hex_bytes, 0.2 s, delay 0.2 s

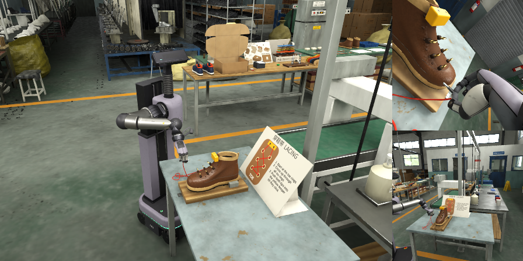R -65 819 1290, 3 100 2, 29 1 -96, 0, tips 15 32 91, 16 43 92, 6 37 58, -8 35 51. Base. Camera 968, 0 44 90, 100 1 0

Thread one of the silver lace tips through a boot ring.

80D82A7FC8027E880CFFF800800800800800800800800800800800800800800800
